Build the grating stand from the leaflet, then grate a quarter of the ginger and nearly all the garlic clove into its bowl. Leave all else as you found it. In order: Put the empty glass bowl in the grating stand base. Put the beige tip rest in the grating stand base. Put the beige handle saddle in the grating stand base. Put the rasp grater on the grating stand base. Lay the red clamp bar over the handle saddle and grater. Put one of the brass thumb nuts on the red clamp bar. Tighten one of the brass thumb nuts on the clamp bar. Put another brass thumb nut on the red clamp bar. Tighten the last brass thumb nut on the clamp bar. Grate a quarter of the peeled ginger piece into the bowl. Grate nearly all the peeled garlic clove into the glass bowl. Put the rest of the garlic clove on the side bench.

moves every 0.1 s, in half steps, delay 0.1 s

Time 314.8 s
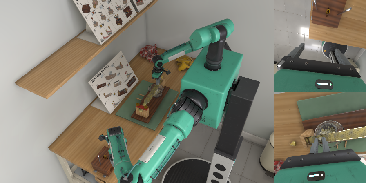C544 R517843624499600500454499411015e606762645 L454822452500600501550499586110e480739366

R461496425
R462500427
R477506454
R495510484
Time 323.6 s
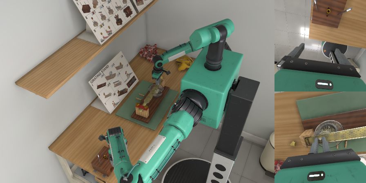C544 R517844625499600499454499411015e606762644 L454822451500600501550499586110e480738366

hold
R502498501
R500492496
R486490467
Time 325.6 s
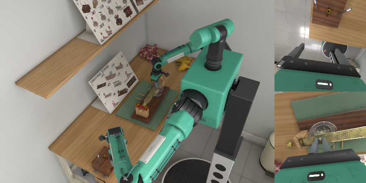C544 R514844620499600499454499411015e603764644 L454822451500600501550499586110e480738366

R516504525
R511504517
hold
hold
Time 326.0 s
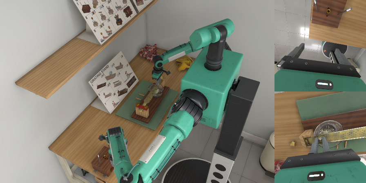C544 R517844625499600499454499411015e606762644 L454822451500600501550499586110e480738366

hold
hold
R502502501
R502500501500500500510
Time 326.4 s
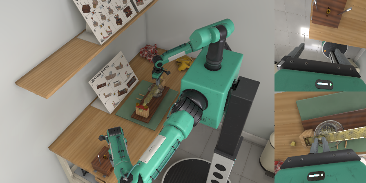C544 R517844625499600499454499411015e606762644 L454822451500600501550499586110e480738366

R502500501500500500507
hold
hold
R502496496
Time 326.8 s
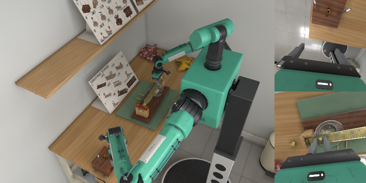C544 R517844625499600499454499411022e606762644 L454822452500600501550499586110e480738366

R502494496
R501494498
hold
R502498501
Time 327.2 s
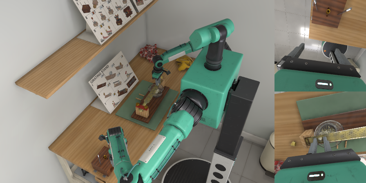C544 R517844625499600499454499411022e606762644 L454822451500600501550499586110e480738366

R502498501500500500489
hold
hold
hold
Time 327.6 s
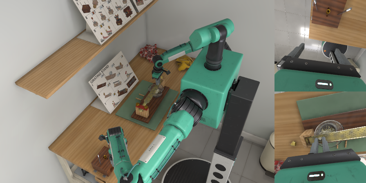C544 R517844625499600499454499411014e606762644 L454822451500600501550499586110e480738366

hold
hold
R503494499
R499490493
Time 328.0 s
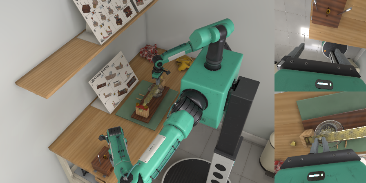C544 R517844625499600499454499411014e606762644 L454822451500600501550499586110e480738366

R486492467
R470496438e456516492
R462500423e445522489
R463500426
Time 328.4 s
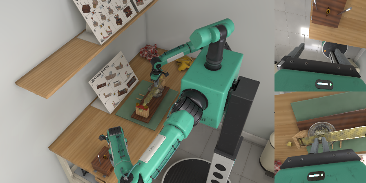C544 R514842618499600499454499411014e602764644 L454822451500600501550499586110e480738366

R480506453
R494510486
R509508509
R514504521
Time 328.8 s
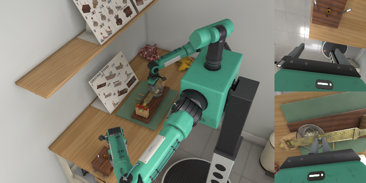C544 R509843608499600500454499411014e595767642 L454822451500600501550499586110e480738366

R518504530
R518504530
R520506531
R520506531
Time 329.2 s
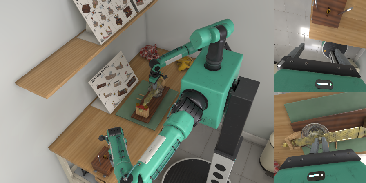C544 R511843612499600499454499411013e598766643 L454822451500600501550499586110e480738366

R520506531
R519506528
R519506528
R518506530
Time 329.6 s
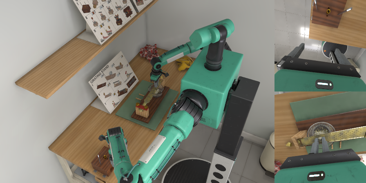C544 R514843619499600499454499411013e602764644 L454822451500600501550499586110e480738366

R518504530
R516504529
R512500520
R504494505
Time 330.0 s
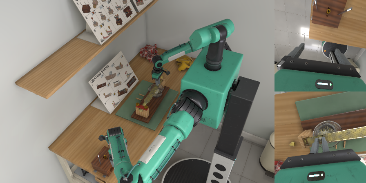C544 R517843624499600499454499411013e605762644 L454822451500600501550499586110e480738366

R486492472
R469496440
R460498422
R463500426
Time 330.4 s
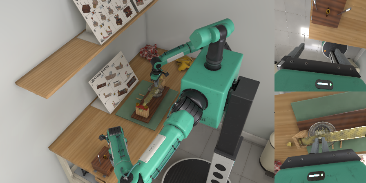C544 R513843617499600499454499411012e602764644 L454822452500600501550499586110e480738366

R478504452
R495510484
R509510509
R514508521
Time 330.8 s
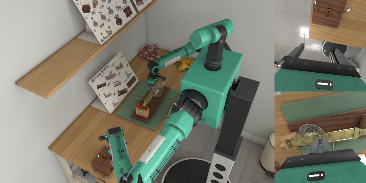C544 R509843608499600500454499411012e595768641 L454822451500600501550499586110e480738366

R518506530
R520506531
R520506531
R518506530
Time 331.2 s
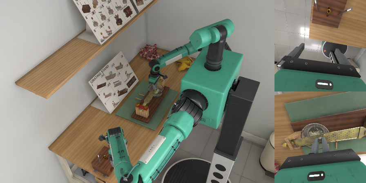C544 R511843613499600499454499411013e598766642 L454822451500600501550499586110e480738366

R519506533
R519506533
R520504531
R518504530
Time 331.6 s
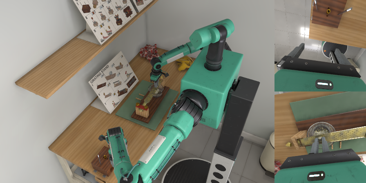C544 R514843618499600499454499411013e602764643 L454822451500600501550499586110e480738366

R518504530
R516504529
R512498520
R504494505
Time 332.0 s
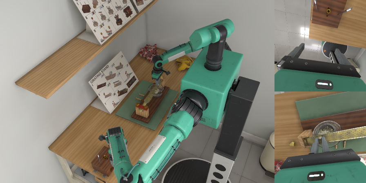C544 R517843624499600499454499411013e605762644 L454822451500600501550499586110e480738366

R487494470
R470494438
R459496424e443522488
R460500426e443520488
